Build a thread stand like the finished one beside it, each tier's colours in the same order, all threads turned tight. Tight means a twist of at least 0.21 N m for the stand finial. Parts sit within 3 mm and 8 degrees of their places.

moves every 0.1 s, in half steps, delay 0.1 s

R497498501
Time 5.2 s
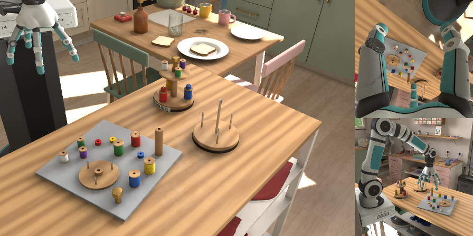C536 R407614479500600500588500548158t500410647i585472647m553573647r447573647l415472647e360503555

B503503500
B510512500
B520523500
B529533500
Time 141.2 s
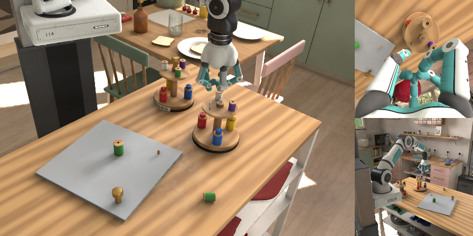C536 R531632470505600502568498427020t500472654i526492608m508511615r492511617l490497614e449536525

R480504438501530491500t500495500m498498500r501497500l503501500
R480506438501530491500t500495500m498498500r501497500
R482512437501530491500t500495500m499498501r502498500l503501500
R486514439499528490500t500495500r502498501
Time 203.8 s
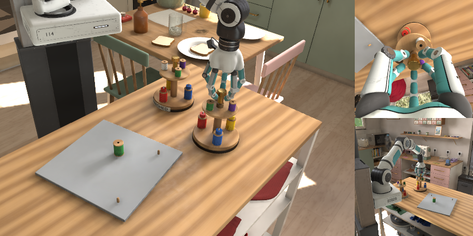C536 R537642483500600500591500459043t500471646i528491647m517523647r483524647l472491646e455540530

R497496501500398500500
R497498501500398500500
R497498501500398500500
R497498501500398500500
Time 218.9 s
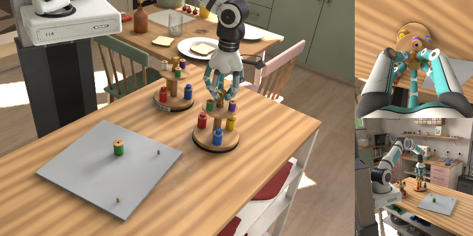C536 R538642483500600500407500463037t500472647i525492647m515521647r485521647l474492646e455540530

R497496501500398500500
R497498501500398500500
R497498501500398500500
R497498501500398500500
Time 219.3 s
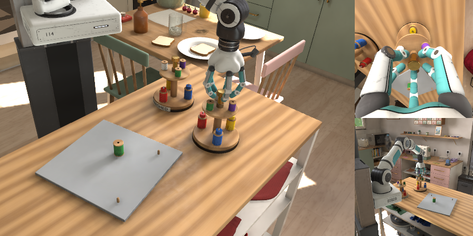C536 R538642483500600500459500409043t500470647i528490647m518524647r483524647l472491647e455540530

R497498501500398500500
R496498500500400500500
R496498500500400500500
R497496501500398500500
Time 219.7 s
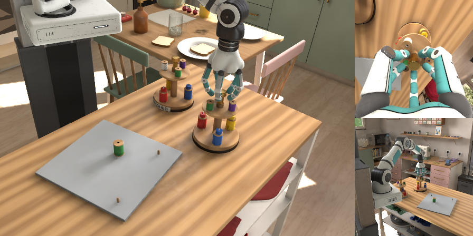C536 R537642483500600500533500406044t500470647i528490647m518524647r483524647l472491647e455540530

R496496502500398500500
R496498502500398500500
R497498501500398500500
R497498501500398500500
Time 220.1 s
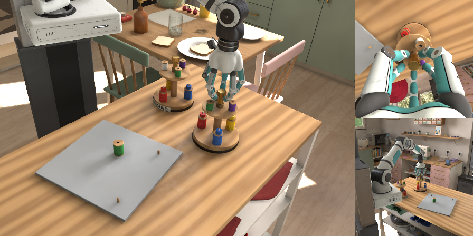C536 R537642483500600500590500455044t500470647i528490647m518524647r483524647l472491647e455540530

R497498501500398500500
R497498501500398500500
R497498501500398500500
R497496501500400500500
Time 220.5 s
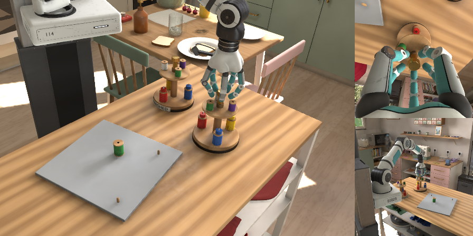C536 R537642483500600500595500530044t500470647i528490647m518524647r483524647l472491647e455540530

R497496501498400499500
R497498501498398499500
R496498502500398500500
R496498502500400500500
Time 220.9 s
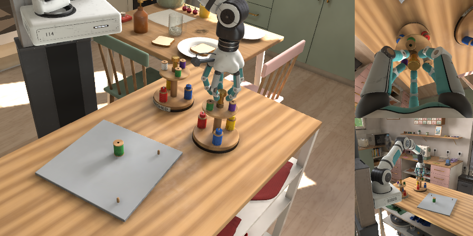C536 R537642483500600500548500588044t500470647i528490647m518524647r483524647l472491647e455540530

R497496501500410500500
R497496501500428500500
R497498501500458500500
hold
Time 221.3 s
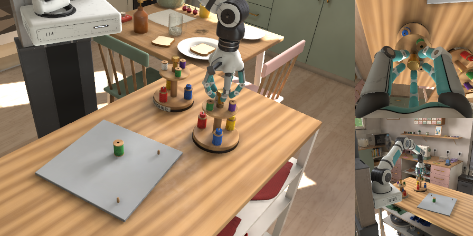C536 R537642483500600500490500600044t500470647i528490647m518524647r483524647l472491647e455540530

hold
hold
Rt500504500i497501500m497496500r502497500l504501500
R497498501500502500500t500505500i495502500m496495500r503496500l506501500
Rt500505500r503496500l506501500
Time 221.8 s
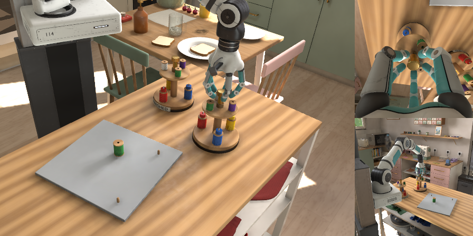C536 R537642483500600500488500599040t500472647i527491647m517523647r483523647l473492647e455540530

Rt500505500i495502500m496495500r503495500l506502500
R497496501t500505500i495502500m496495500r503495500l506502500
R497496501498506499500t500505500i495502500m496495500r503495500l506502500
R497496501498532499500t500505500i495502500m496494499r504495500l502501499
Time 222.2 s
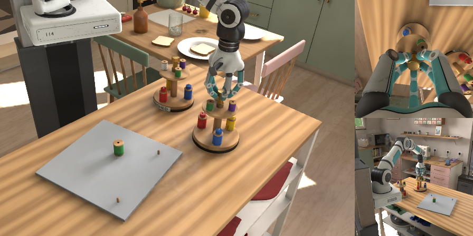C536 R537642483500600500489500599028t500478647i522493647m513517648r487518647l479493648e455540530

R497498501500560500500t500500499i495502500m499498499r501499500
R497498501500584500500t500503498i496501498m495495497r503496497l507502497
R497500501500598500500t500507496i492503495m492491494r506491494l512503495
R497498501501604498500t500510496i489504493m490488492r508487492l516504493
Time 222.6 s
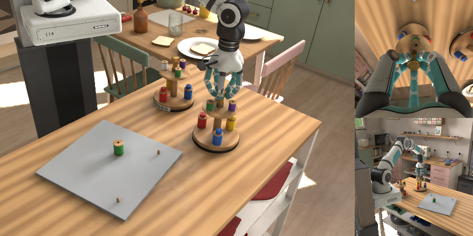C536 R537642483499600500537500593026t500479647i519493647m512516648r488517648l480494648e455540530

R497498501501606498500i488505493
R497498501500606500500t500509496m490488492
R497498501500606500500
R497498501500606500500
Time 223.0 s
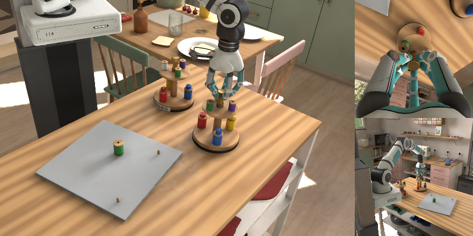C536 R537642483500600500592500539024t500480647i519494646m512516648r488517647l481494647e455540530

R497498501500606500500
R497498501500606500500
R497498501500604500500
R497498501500592500500
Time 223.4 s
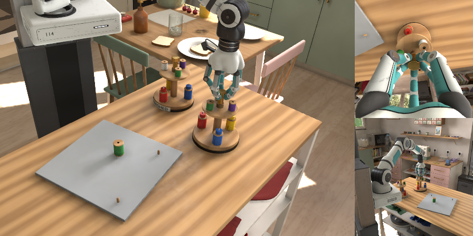C536 R538642483500600500592500461024t500480647i519494646m512516648r488517647l481494647e455540530

R497498501501574498500
R496498500501544498500
R496498500500516500500
hold
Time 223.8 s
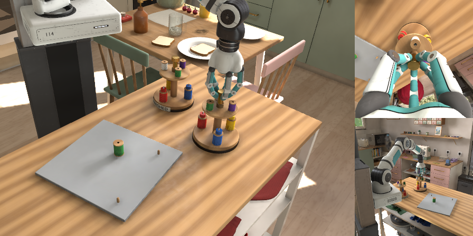C536 R538642483500600500566500425024t500480647i519494646m512516648r488516647l481494647e455540530

hold
R497498501500516500500t500512494i484506491m486485489r509484490l519505490
R497498501500530500500t500521487i472510480m479475477r517474479l531509478
R496498502498536499500t500530478i462513466m473466463r523465465l542512464
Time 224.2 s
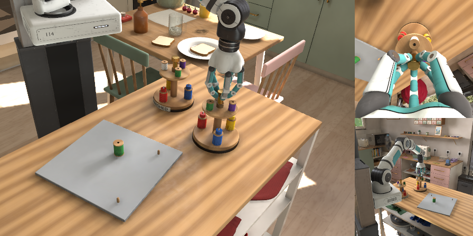C536 R538642483499600500559501420024t500480647i519494646m512516648r488516647l481494647e456541530

R496498502498536499500i462513466r524465465
R497498501501536498500m473465463
R496498500501534498500
R496498500500534500500
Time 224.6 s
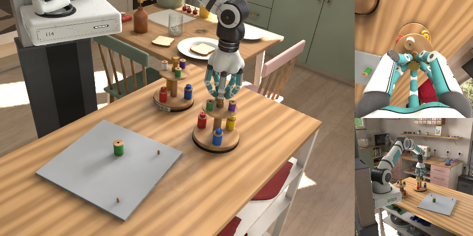C536 R538642483500600500536500407022t500481646i518494646m511515647r489516646l482494647e455540530

R497500501500540500500
R497500501500566500500
R497500501500590500500
R497500501501594498500
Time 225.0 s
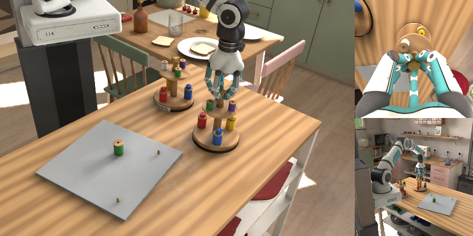C536 R538643483499600500495500400022t500481646i518494646m511515647r489516646l482494647e456541530

R497500501501588498500
R497500501500576500500
R497500501500564500500
R497500501498554499500
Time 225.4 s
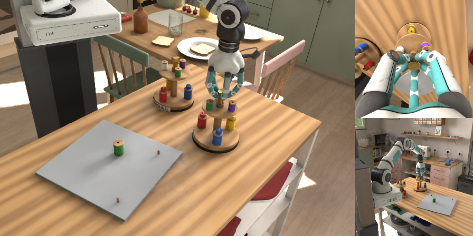C536 R537643483499600500439500421022t500481646i518493646m513514647r490516646l482496647e456541530

R497500501498546499500i463515467m470467463r520464466l541509465
R497500501500536500500
R497500501501526498500t500529480i463518467m468470463r517462466l542504466
R497500501501516498500i464520467m466470463l542502466
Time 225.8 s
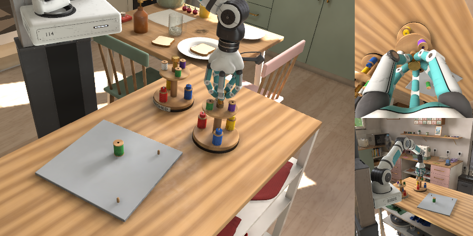C536 R537643483500600500418500443022t500481645i517490645m516512647r494518646l482499646e456541530

Rm466471463r515461466l543501465
Ri465521467m465471463l543500465
hold
Rt501529480i465522467r514460466l543499465
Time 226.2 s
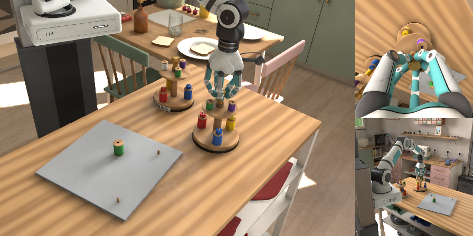C536 R537643483500600500416500446022t500481645i517490646m516512647r494518646l482498646e455540530

R498500499500504500500t501529480i465523467m464472463l543498465
R497500501500508500500
Rt501529479i465523466m464472462r514460465
R497500501
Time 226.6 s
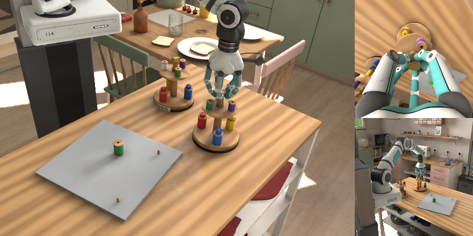C536 R537643483500600500414500448022t500481646i517491646m515513647r492517646l482497647e455541530

Rt501529479i466524466r514459465l544498464
Rt501529479r513459465
Rt501529480m464472462l544498464
hold
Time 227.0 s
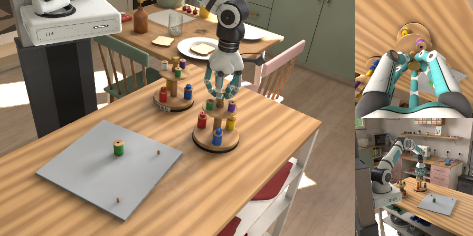C536 R537643482500600500414500448022t500481646i517493645m512514647r490516646l481495647e455541530

Rt501523486i470516475m474473472r516468474l537504473
R496500502498504499500t500508496i490507494m490491494r505488494l514501494
Rt500499500i500501500m500500501r500500501l501500500
R496500502500504500500i501501500m500501500r499500500l500499500
Rr499500499l500499499
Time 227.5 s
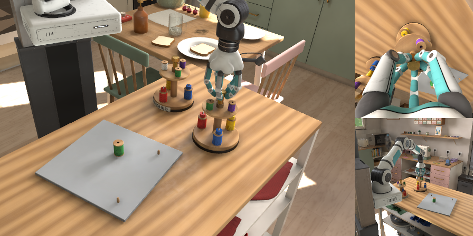C536 R537642482500600500414500449024t500479646i518492646m513514648r490517647l480495648e455540530

Rt500500499i500501499m499501499l500499499
Rt500498499i502500499m500503499r498501499l498498499
R496498502500498500500t500493500i507499500m503508499r494505500l493496500
R497494501t500488500i512498500m506512498r491509500l489495499
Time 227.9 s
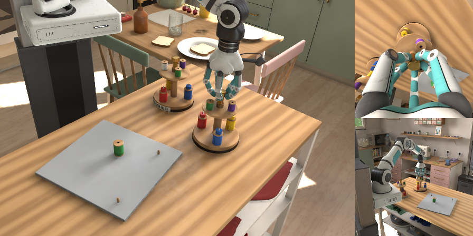C536 R537643483500600500413500451028t500478646i520491646m514516647r489518646l478494647e455540530

R497480501t500487500i514498500m507512499r492510500l489496499
R497466501t500488500i512497500m507510500r493509500l489496500
R493448503t500491501i509498501m505507501r495507501l491497501
R489436507t500496501i505498501
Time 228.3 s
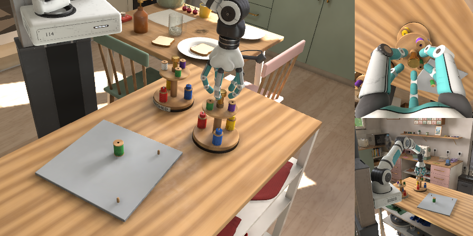C536 R537639483500600500414500450055t500464646i533489646m521528646r480528646l467489646e455539530

R472436515r498503500l497499500
R454446525
R435456537
R422468546
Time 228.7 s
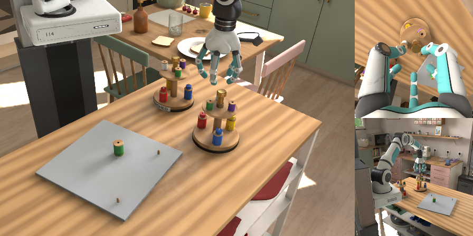C536 R532627486500600500414500450064t500460647i538487647m523532647r477532647l462488647e448529534

R420478545
R425484541
R437488536
R449490529
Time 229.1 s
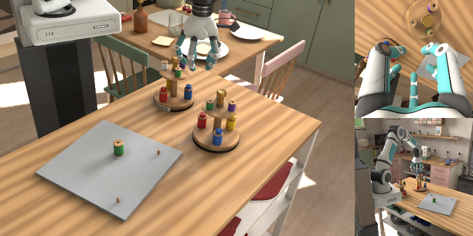C536 R516622495500600500414500450064t500460647i538487647m524532647r476533647l461488647e435516541

R463492522
R473494514
R484496507
R493498503
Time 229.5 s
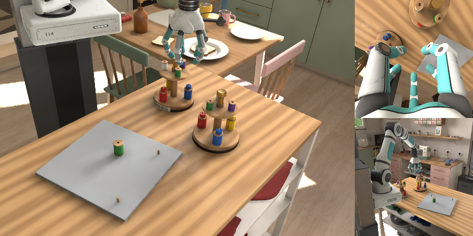C536 R508620500500600500414500450064t500460647i538487647m524532647r476533647l461488647e429511545

hold
hold
hold
hold
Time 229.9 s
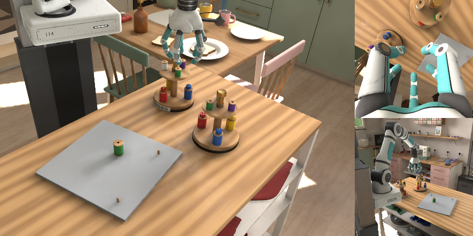C536 R507620500500600500414500450064t500460647i538487647m524532647r476533647l461488647e428511545

hold
hold
hold
hold
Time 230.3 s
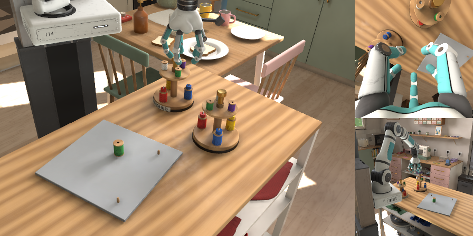C536 R507620500500600500414500450064t500460647i538487647m524532647r476533647l461488647e428511545

done
